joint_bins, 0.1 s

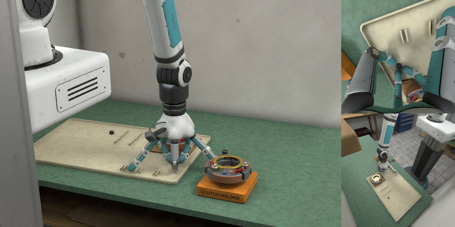R joints -2 67 95 0 18 -29, 564 16 4, 0 0 -100, 87 50 0, 22, tips 0 -19 133, 111 -36 131, 11 15 133, -11 16 133, -113 -36 129. Torso joints 858. Base. Camera -559 -677 667, 79 49 -37, 52 -85 -2

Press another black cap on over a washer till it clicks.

128 128 128 128 128 128 28 128 131 128 128 128 128 126 125 128 130 126 128 128 128 128 128 128 128 128
